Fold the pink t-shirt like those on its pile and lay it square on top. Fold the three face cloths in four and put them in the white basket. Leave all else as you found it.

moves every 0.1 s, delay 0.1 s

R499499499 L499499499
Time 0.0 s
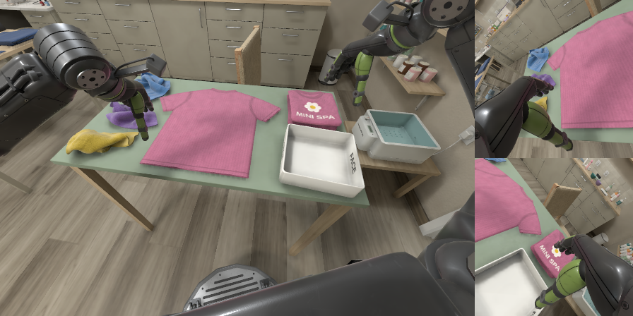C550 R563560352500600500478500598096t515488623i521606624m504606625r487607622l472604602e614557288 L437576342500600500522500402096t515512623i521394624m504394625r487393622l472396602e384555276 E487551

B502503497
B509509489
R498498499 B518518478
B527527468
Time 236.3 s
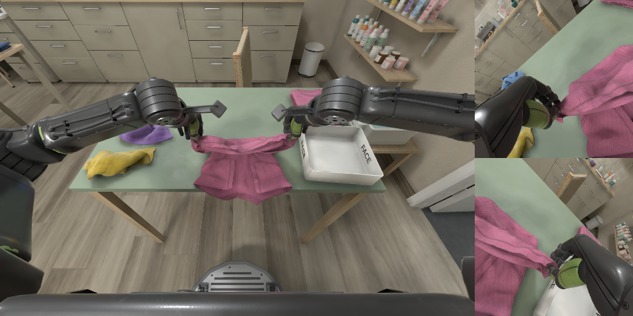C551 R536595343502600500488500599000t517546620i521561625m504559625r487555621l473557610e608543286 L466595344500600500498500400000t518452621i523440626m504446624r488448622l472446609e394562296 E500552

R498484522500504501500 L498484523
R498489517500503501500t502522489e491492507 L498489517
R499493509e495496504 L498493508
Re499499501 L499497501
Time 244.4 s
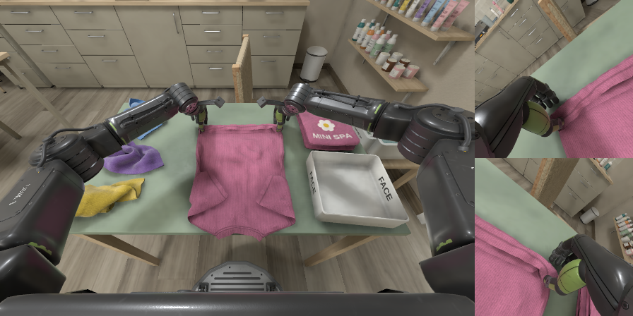C551 R537623385500600500502500600029t515525624i521569625m504569625r487569621l473572609e586558302 L463623386500600500498500400029t515475625i521431626m504431625r488430622l473428609e411573303 E500552

hold
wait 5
R500489497500497500500t501499500i500501500r500501500 L499488499500503500500t500501500i500499500m500499500r500499500l500499500
R499479496500493500500t501498500i500502500m500501500r500502500l500501500 L498478499500507500500t500502500i500498500
R499473496500492500500e506486498 L497473499500508500500
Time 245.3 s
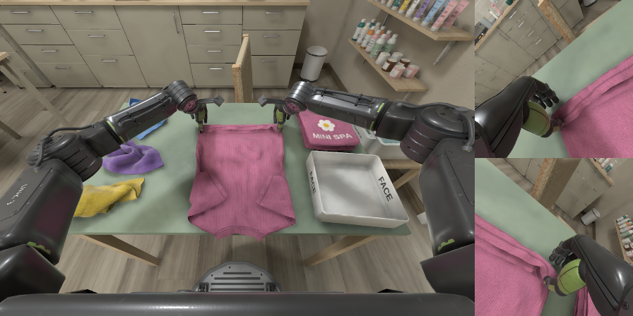C552 R537620384500600500499500600031t515524624i521570625m504570625r487570621l473573609e587557302 L462620386500600500495500400031t515476625i521430626m504430626r488429622l473427609e411572303 E500552

R499474495499492500500t500498500m500502500r500502500l500502500e505486498 L497474498500508500500t500502500m500498500r500499500l500498500e494486501
R500475495499492500500e505489498 L497474499500508500500r500499500
R500476496500493500500e505491498 L498476499500507500500l500499500
R500486497500496500500e502495499 L499486499500504500500
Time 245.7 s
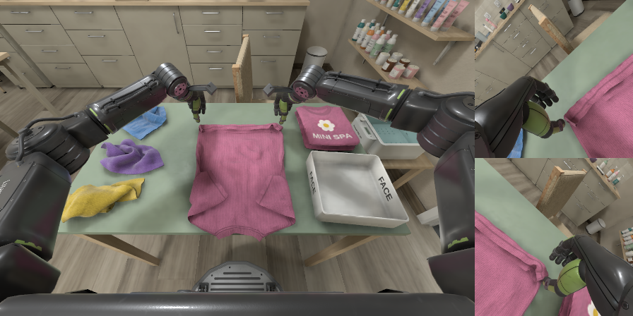C551 R537610383500600500488500599034t515522624i521572625m504572625r487573621l472574609e590551301 L461610386500600500484500401035t515478625i521429626m504428626r487428622l473426609e407566304 E500552

hold
hold
hold
hold
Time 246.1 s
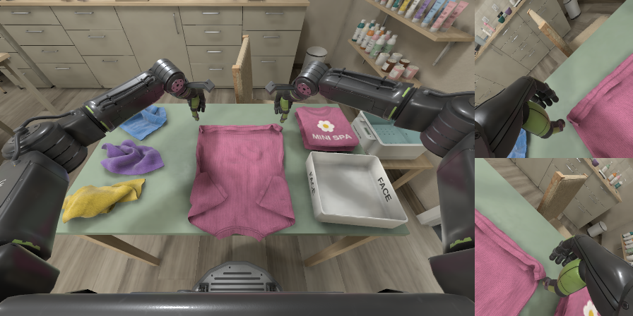C551 R537608382500600500485500599035t515522624i521572625m504572625r487573621l472574609e591550300 L461608386500600500481500402035t514478625i521429626m504428626r487428622l472425609e407565303 E500552

R497499496501500501500t500501500m500499500r500499500l500499500 L503499495501501500500t501499500m500501500l500501500
R495499494502499502500t500501500r500497500l500498500 L505499492501501499500t501498500i500501500r500502500l500502500
R493500491502499502500t500506499i500498499m500498499 L507500490502501498500t501494499i500504499m500502499
R491501488503499502500t500504500i500496500m500496500r500496500l500496500 L509500488503501497500t500497500i500504500m500504500r500504500l500504500
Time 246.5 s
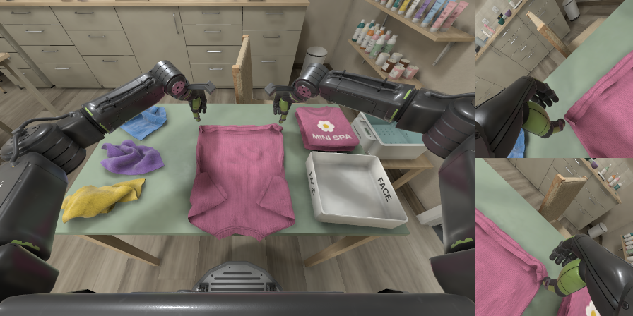C551 R535608381499600501484499599034t515522624i521572625m504572625r487572621l472574609e592551299 L462608385501600501480501402034t515478625i521429626m504428626r487428622l472426609e406566303 E500552

R489503486504498503500t500506499i500497500m500498500 L512502485503501497500t500493498i500504499m500503499l500503500
R488505485505498504500t501513497i500493499m500496499r500496500l500495500 L513503483504502497500t500497500i500503500m500504500r500504500l500504500
R488506486505498505500t500502500i500496500m500496500r500496500 L514505483505502496500t500495499m500501499r500503500l500503500
R488508486506498505500t500500501m500495500r500495500l500495500 L514507483505502495500t501489497i499506498m501503499r500505500l500505500
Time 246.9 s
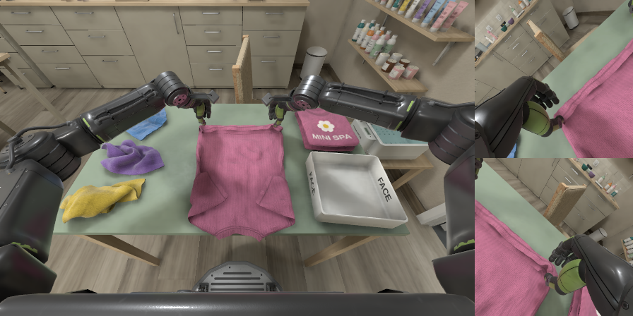C551 R530610376493599508482491598019t516532622i521566624m504568625r487567621l472569609e595553297 L468609379506600507478508403023t515471624i521434625m504432625r488433622l472431609e403569301 E500552

R488510488506497505500t499497502i500499501r500496500l500496500 L512509485505502495500t500498500i500503500m500504500
R490511490506497505500t499500501i500497500m500495500r500495500l500495500 L511510488505503496500t499500501i500503501m500503501r500505500l500505500
R493513493505498504500t500503500i500496500m500495500 L509510491505503496500m500503501
R494516496504499502500t500504500i500496500m500495500r500496500l500496500e500511499 L507512494504502496500t499500501i500504500m500504500r500504500l500504500
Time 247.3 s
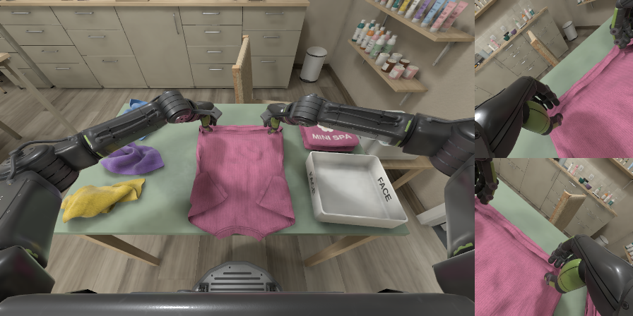C551 R525614372487598515479482596018t515530624i521564625m504563625r487562621l472564609e598558295 L473613374512598514475516404016t516467623i521437625m504436625r488437622l472435609e400574297 E500552

R495519497504500501500t500504500i500496500 L506517496504501497500t500497501i500504500m500505500
R495520497503500501500t500503500i500496500m500497500r500498500l500498500 L505521497503500499500i500505500m500505500r500503500l500503500
R497515499502500501500i500499500m500499500 L504519497503499499500t500497500i500501500m500502500
R499508502502501501500t501509497i500496499m500497499 L503515499503499499500t501491497i500505498m500502499
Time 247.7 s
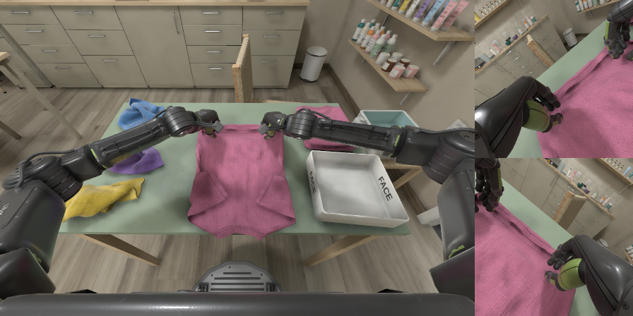C551 R523621371484597521479476595009t515534624i521559625m504558625r487558621l472560609e598564294 L476619372516597519474523406010t515466625i521441626m504441625r488441622l472439609e399580295 E500552

R499503508t500502500i500499500m500499500 L502508504t500499500i500501500m501500500
R500501515t500505498i500497499m500498499r500495500l500495500 L500502511t501494498i500504499m500501499
R501499521t501509497i500495498m500497499 L500499518t501491497i499505498m500503499
R501499524t500497501i500502500m500501500r500499500l501499500 L500499523t501487496i499507498e512493511
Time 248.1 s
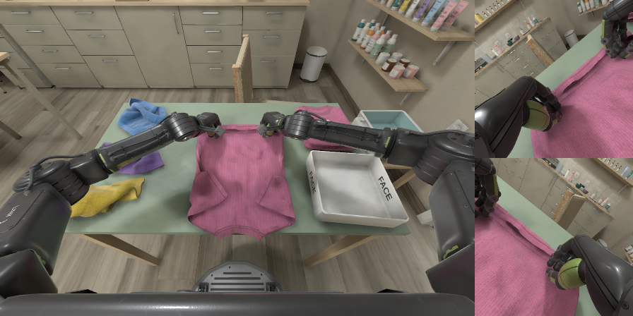C551 R523624376483596522480475595001t515540623i521556624m504556625r487556622l472558609e596566295 L477624376517596522475525406002t516460623i521445625m504442624r488442622l472440609e401583294 E500552

R500499524t500501500i500500501m501500500r500498500l501498500 L500499525t501492497i500504499r500505500l500505500e514492512
R500499523501500500500t500505499i500497500m500499500 L500499525501500500500t501495498i500504499e515494511
R500498522502500500500t501510496i500494498m500497499 L500499523t500508503i500497501m500498502r500499500l500499500
R501498522503500500500t499495502i500502501m500502501r500504500l500504500 L500498523502500500500
